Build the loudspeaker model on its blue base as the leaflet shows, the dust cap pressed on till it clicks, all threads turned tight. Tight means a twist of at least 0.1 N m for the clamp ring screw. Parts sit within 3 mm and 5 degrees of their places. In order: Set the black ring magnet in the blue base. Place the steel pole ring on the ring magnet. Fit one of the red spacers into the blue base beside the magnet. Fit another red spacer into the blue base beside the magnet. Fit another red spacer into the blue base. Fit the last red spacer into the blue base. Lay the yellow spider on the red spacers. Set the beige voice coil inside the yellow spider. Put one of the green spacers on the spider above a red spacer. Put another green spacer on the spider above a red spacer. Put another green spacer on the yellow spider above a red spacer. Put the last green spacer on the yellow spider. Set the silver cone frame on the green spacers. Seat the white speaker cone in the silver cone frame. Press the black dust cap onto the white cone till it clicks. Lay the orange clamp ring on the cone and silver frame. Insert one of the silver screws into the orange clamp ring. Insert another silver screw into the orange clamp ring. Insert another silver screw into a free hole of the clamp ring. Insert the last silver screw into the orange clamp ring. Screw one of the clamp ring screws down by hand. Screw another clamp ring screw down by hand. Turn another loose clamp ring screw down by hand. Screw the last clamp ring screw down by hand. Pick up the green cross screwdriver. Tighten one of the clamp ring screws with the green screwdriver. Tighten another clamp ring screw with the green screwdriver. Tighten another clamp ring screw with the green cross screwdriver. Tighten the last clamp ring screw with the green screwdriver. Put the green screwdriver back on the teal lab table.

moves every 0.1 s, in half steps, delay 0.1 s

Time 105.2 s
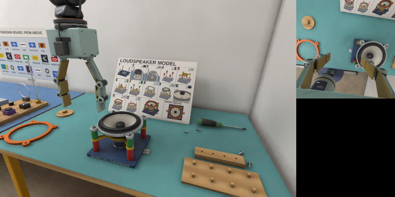C521 R444555376502600499595498470138e400376321

R367566529
R372592526
R376600525500500508500
R380594524
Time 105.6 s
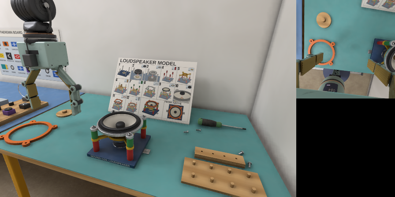C521 R416568382502600497595497469176e392379335

R383580522501500506500
R389560521
R413534516
R447516509
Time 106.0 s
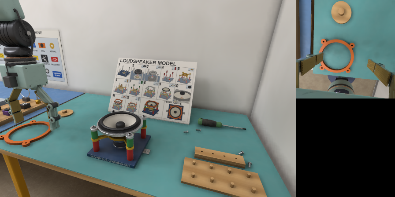C521 R392585387502600495595497469176e382388356

R475506503
hold
hold
hold
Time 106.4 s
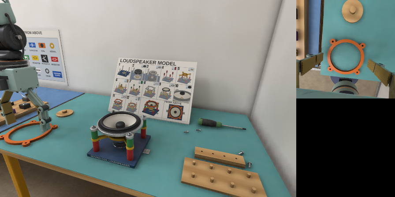C521 R384587388500600496595499469176e378389358

R500512500500500502500
R500524500500500502500
R500526502
R500518500500500502479
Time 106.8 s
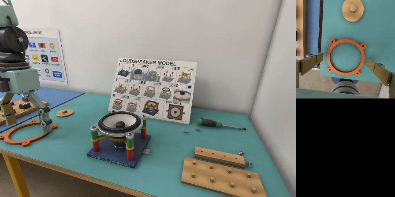C521 R384590388498600496595500469176e380392363

hold
R500504500
hold
hold
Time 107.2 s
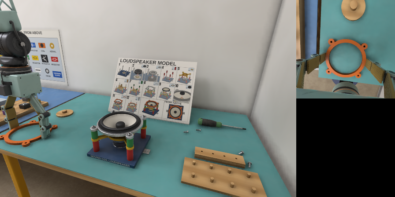C521 R384592388498600496595501469159e381393364

hold
R500498500
R504488501
R511472498
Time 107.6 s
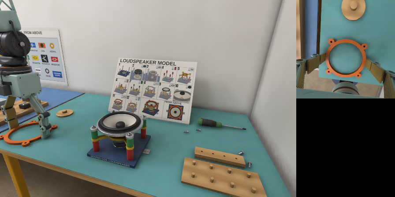C521 R384591388498600496595501469159e381393364

R534440493
R560408486
R590386478
R611388477
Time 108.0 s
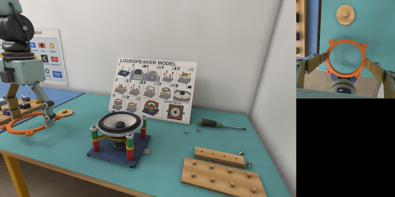C521 R393576386497600497595502469159e383384350

R624416473
R627450472497500495500
R627480472
R625494471
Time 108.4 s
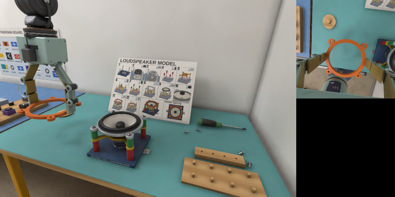C521 R419560381494600498595505470159e392376328

R628502474
R627502472
R627502472
R625502471
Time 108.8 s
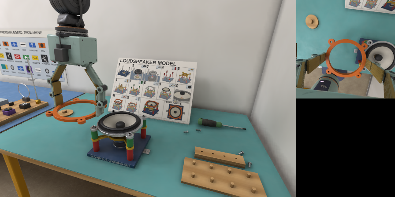C521 R446560376495600498595504470159e405379326

R624502473
R620500474
R603502477
R579506482
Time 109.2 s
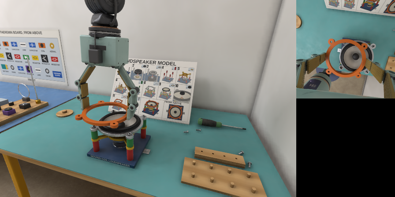C521 R472560370495600497595504469159e419383324

R547510490
R521514496497500493500
R506510499
hold
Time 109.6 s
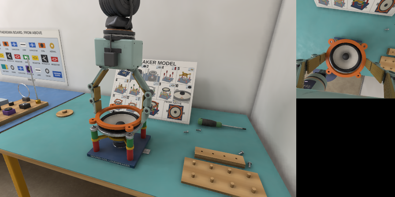C521 R481562369498600496595501469159e426386325

hold
R498508500
R498516500
R500520500
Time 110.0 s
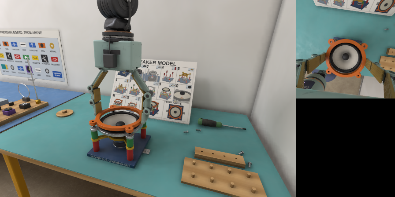C521 R480564368498600496595501469159e426386326

R500514500
hold
R500502500498502500500
hold
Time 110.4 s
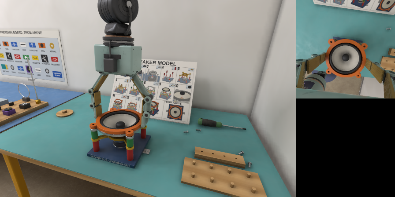C521 R480566368498600496595501469159e427387327

R500502500500500500500
hold
hold
R500502500500500500512
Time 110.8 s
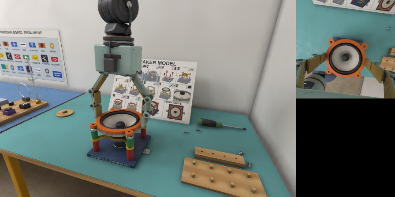C521 R480566368498600496595501469159e427387327

hold
hold
hold
hold
hold
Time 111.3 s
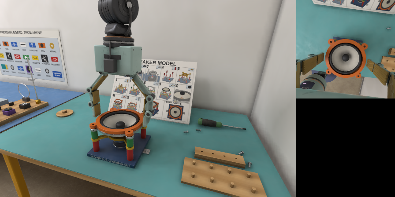C521 R480566368498600496595501469172e428387327

R502498500
R506486501500496500500
R515472505500492500460
R538450512500480500460
R564442518500468502460
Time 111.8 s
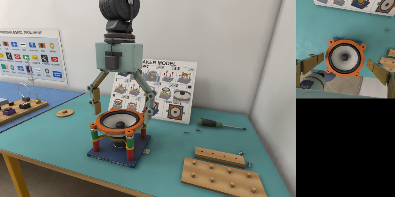C521 R483562369498600496596501473170e426386325

R593456526502456502460
R611480534502446502460
R619498538502440500460
R621504536502438498460
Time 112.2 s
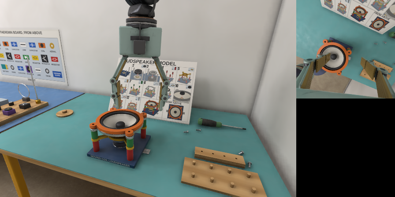C521 R503554376497600496600503508121e436392327

R621520536505440497460
R623542536505440497460
R622570534503440497460
R617590535503442495460
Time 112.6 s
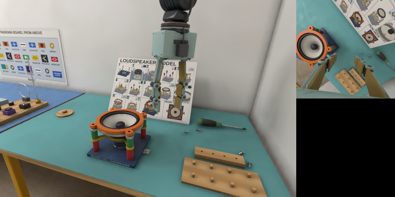C521 R525557383497600497588504546071e450402332

R617596535505442495467
R618586533508442493500
R606568531506446493500
R588544527506456493500
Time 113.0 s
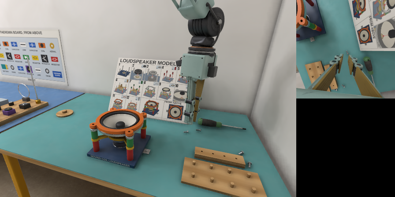C521 R550575390496600497560504580023e470424341

R559520519506472493500
R533508509504484493500
hold
hold
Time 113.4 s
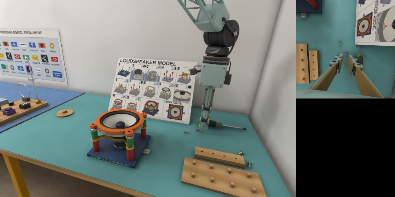C521 R563581394498600499540502592023e478435343

hold
R500508500
R500518500502500498500
R500530500
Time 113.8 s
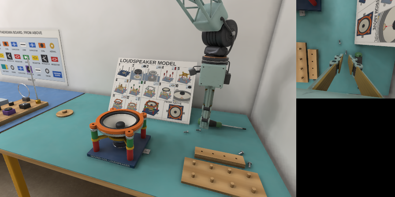C521 R563581395500600499539501592023e478434343

R500532498
R502524500
R502512500500500498477
hold
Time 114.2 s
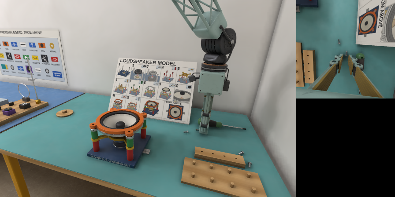C521 R564588394500600500539500592023e479437344

R498502500500500500500
hold
hold
hold
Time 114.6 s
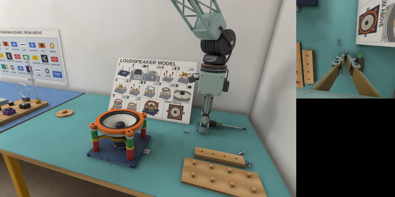C521 R564588394501600500539500592010e479437344

R500498500
R498490500
R494472499496502501500
R478436497487506505500
R462402494476510507500
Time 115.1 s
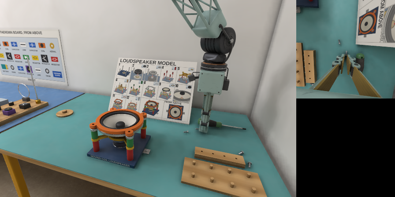C521 R562584394500600499540501591009e477434344

R445382488464512507500
R433384486454516507500
R425408486447518501500
R423438486444518496500
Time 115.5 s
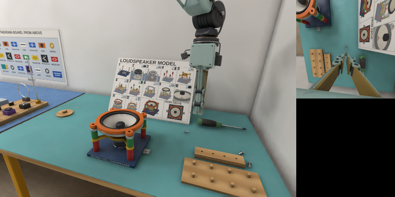C521 R550560392497597476549522584009e466426351

R423472486443516490500
R425492486443514482500
R425500486446512474500
R425498488450508467500
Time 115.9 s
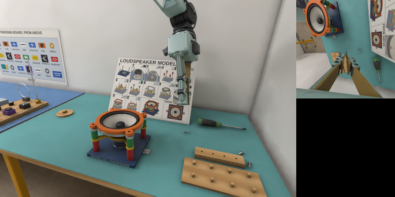C521 R536554389501585447560541568009e458428362

R425498486453504459500
R425500488457500454500
R425500488462496449500
R425498488467492444500
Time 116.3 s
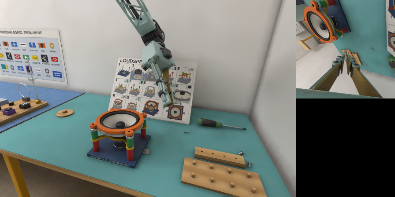C521 R520554385520562424575540553009e445430376

R425498488474488441500
R428498491480486442500
R438500493486486450500
R452502494492488460500
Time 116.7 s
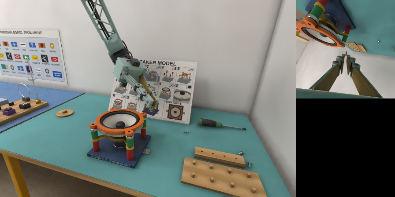C521 R505554383549533419582515555009e428432389

R470508496497494477500
R486514497498498489500
hold
hold
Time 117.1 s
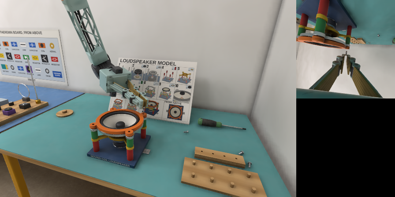C521 R498555381560519422579500561009e422437396

hold
hold
R500506500
R500512502
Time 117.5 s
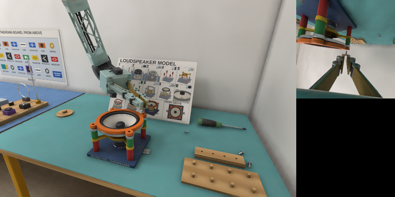C521 R498555381559519422580500560009e422436395

R500520502
R500522500
R500518498
R500510500
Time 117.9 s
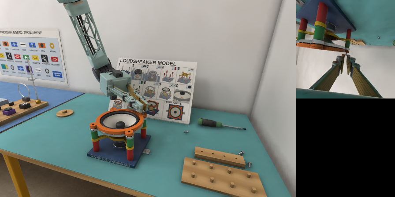C521 R498559382559519422580500560009e423439397

hold
hold
R500504500500500502512
hold
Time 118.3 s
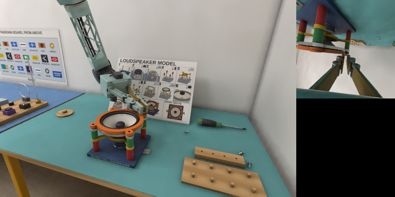C521 R498560382559518422580500560009e423440398

hold
hold
R502494500502502502500
R506484501501502506500
